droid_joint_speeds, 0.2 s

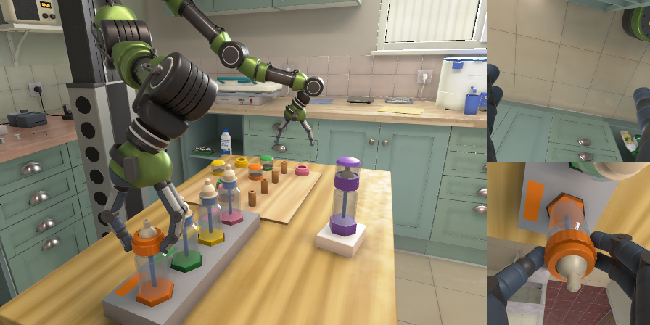R joints 44 47 39 -38 -98 -55, 490 -721 991, 7 -18 -98, 97 25 3, 40, tips 0 -28 145, 12 28 146, -12 28 146. L joints 0 39 36 0 -116 0, 601 220 896, 0 0 -100, -100 0 0, 126, tips 0 75 145, 12 -74 147, -12 -74 147. Torso joints 765. Base. Camera 748 -1087 1262, -26 91 -33, 96 26 -2

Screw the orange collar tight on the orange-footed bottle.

[0.00, 0.08, -0.14, 0.04, -0.08, 0.21, 0.67, 0.000, -0.044, 0.008, 0.000, 0.035, 0.005, 0.000, 0.035, 0.005, 0.00, -0.02, 0.04, 0.00, -0.02, 0.00, 0.00, 0.000, 0.000, 0.000, 0.000, 0.000, 0.000, 0.000, 0.000, 0.000, 0.000, 0.000, 0.000, 0.00]
